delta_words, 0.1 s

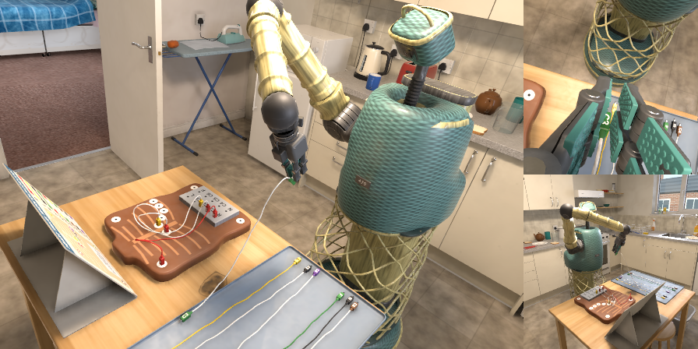R 162 511 894, 35 86 36, 72 0 -69, 11. Base. Camera 846, 6 51 86, 99 -12 0

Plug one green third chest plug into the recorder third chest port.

R left 6 up 40 near 6 tipnear 6 tipleft 6 close 11
